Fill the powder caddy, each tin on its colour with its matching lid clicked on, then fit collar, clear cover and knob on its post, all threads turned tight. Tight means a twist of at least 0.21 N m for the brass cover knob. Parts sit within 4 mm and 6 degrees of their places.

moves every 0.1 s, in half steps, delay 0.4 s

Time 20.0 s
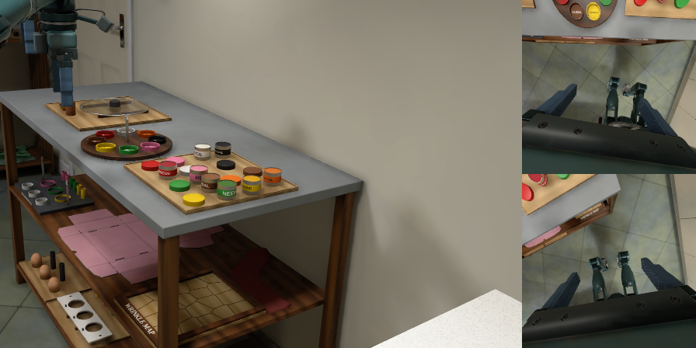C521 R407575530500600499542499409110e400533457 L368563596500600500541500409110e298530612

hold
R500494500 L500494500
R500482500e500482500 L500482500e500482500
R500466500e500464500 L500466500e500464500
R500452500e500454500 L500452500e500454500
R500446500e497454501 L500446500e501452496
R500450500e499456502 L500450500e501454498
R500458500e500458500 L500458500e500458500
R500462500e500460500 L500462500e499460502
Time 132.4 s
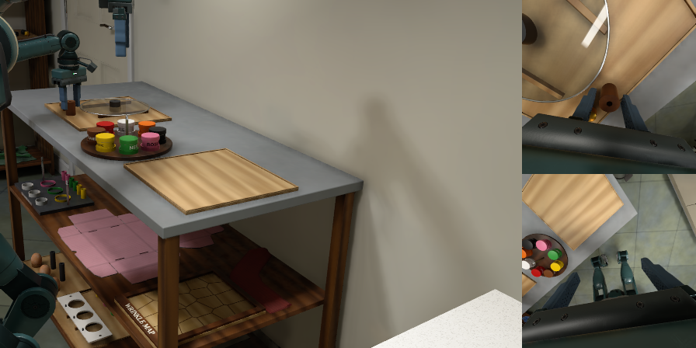C521 R429557566500600499515499401110e402515497 L351632729500600499452499412036e291590686

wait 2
L504476495500498500500
L512454486500496500500e504490506
L532444463500490500500e511486511
L550448440500482500500e520488515
L564458427500478500500e527490518
L569468420500476500500e532484522
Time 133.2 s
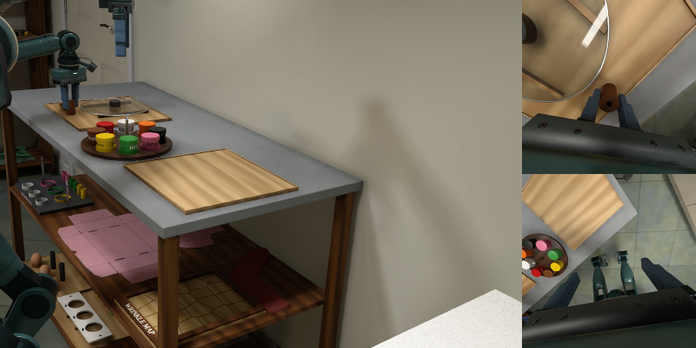C521 R429557566500600499515499401110e402515497 L351630729500600499452499412031e291590686

L570474418500476500500
L570476418498476499500
L572476417498478499500
L572476417498478499500
L572476417499476497500
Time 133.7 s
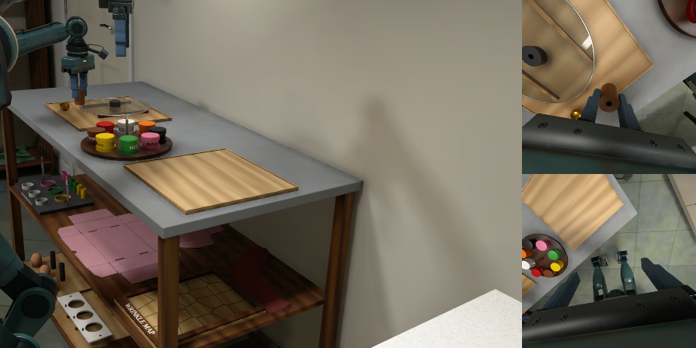C521 R429557566500600499515499401110e402515497 L365618713500600500466500406031e297587690

L570476418499476497500
L570476418498476499500
L572476417498476499500
L572474417498476499500
L572474419499478497500
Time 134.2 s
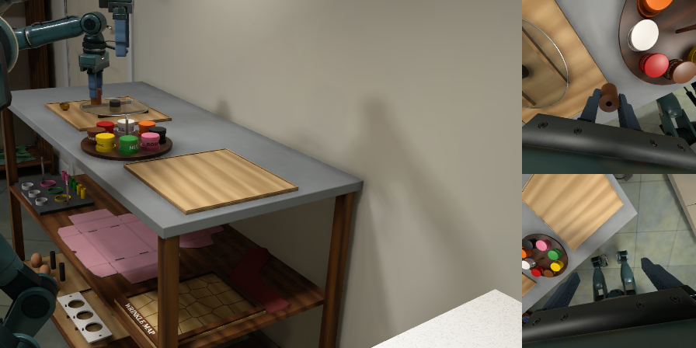C521 R429557566500600499515499401110e402515497 L383612692500600500487500401031e311577697

L567478426499478497500
L559480433500480500500
L547484448498484499500
L534488464498490499500
L518496483
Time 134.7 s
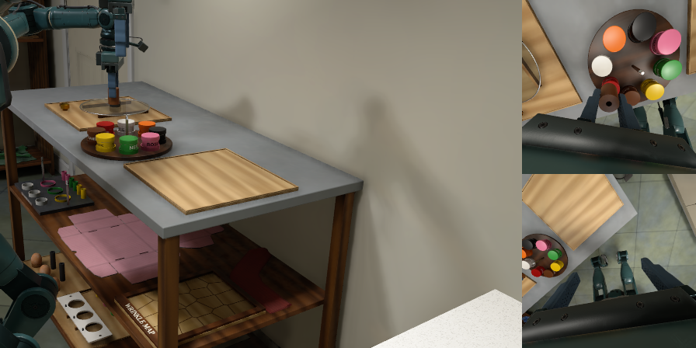C521 R429557566500600499515499401110e402515497 L403605668500600500510500400031e337553699

L507502494
L500506500
hold
hold
hold
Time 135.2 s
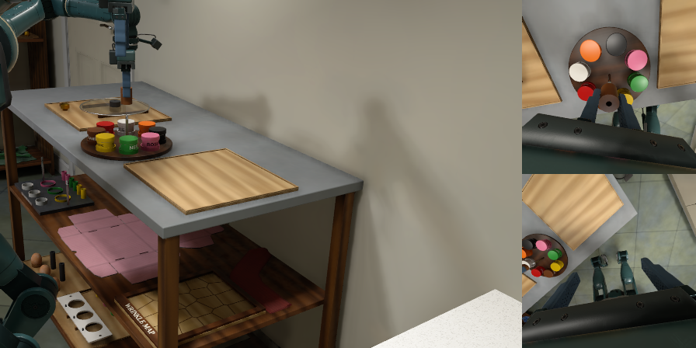C521 R429557566500600499515499401110e402515497 L412602658500600500520500402031e346546695

L500500500
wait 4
L500510500
L498520499
L498526499
L500526500e503498499
L500522500e501494498
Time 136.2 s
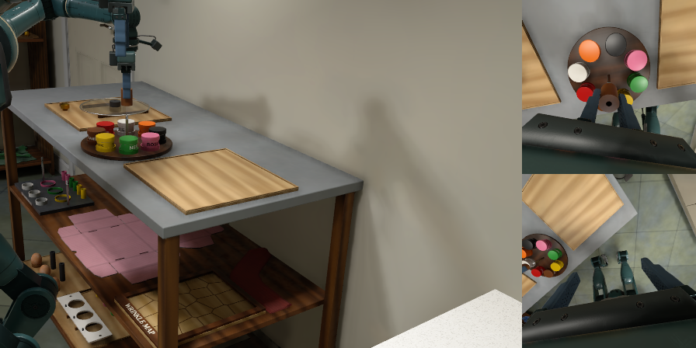C521 R429557566500600499515499401110e402515497 L412603658500600500520500402031e346546695

L500516500501500498500
L500514500
L500512500
L500510500
L500508500
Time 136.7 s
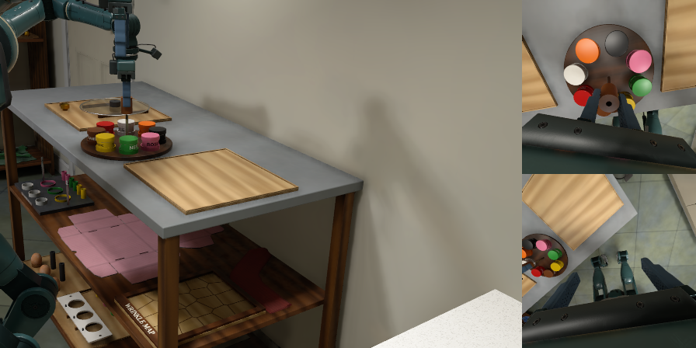C521 R429557566500600499515499401110e402515497 L412609658500600500520500402031e347546695

L500506500
hold
hold
hold
L500516500
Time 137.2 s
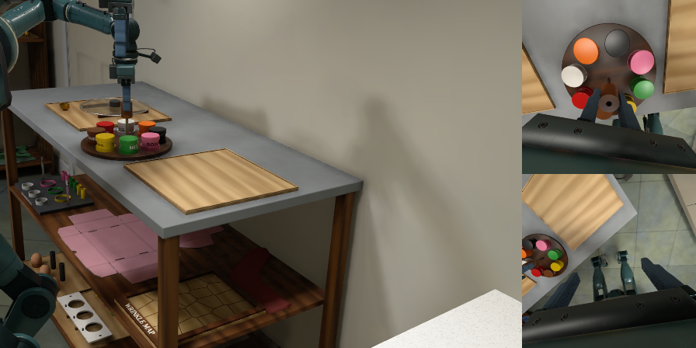C521 R429557566500600499515499401110e402515497 L412612658501600500520500402031e347547695

L500534500e509490495
L500550500e510492496
L500554500e515498495
L498558499e517500494
L498556499e517500494
L500544500e515500495
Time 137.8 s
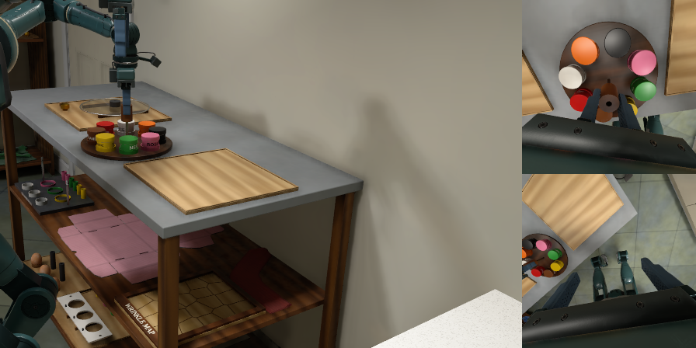C521 R429557566500600499515499401110e402515497 L412615658500600500520500402031e347547695

L500528500e513496494
L499512502e505498498
hold
hold
L500504500500500500515
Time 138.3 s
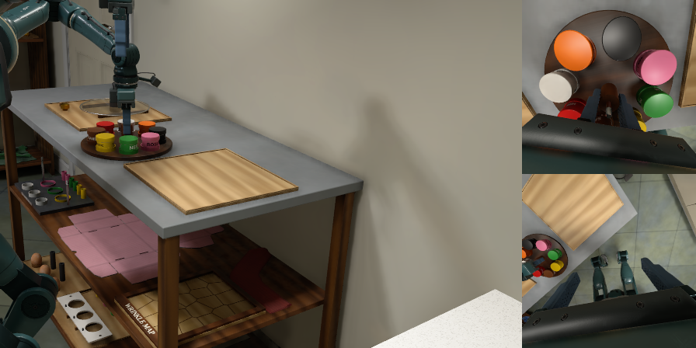C521 R429557566500600499515499401110e402515497 L412629658500600500520500402031e352546694

hold
hold
hold
L500494500
L500474500
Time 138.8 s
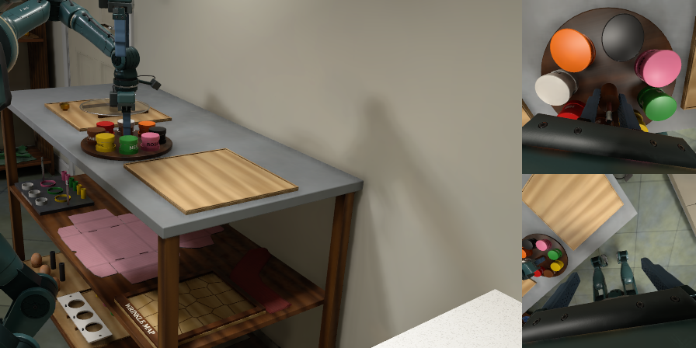C521 R429557566500600499515499401110e402514497 L412631658501600500520500402034e352546694

L499448502
L498420506
L495408517
L486428550
L475464583501500503503
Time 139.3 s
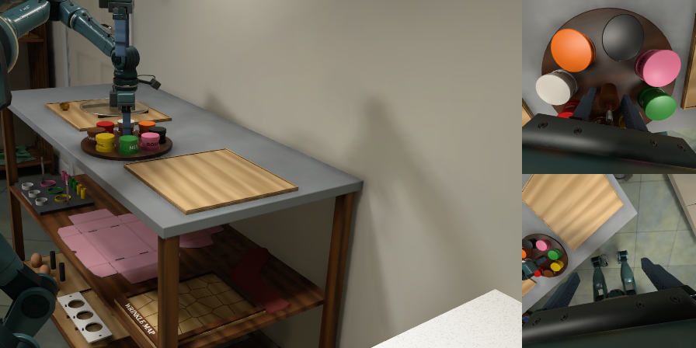C521 R429557566500600499515499401110e402514497 L412629658501600500520500402046e352545694

L467496603
L467512608
L467520608
L467522609500500500503
L467522609
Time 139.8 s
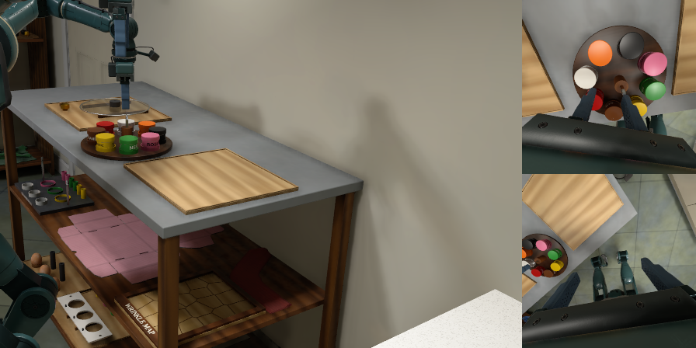C521 R429557566500600499515499401110e402514497 L409611668501600500520500402048e340546696

L467522609502500501500
L467522609
L467522609
L467522609
L467520609
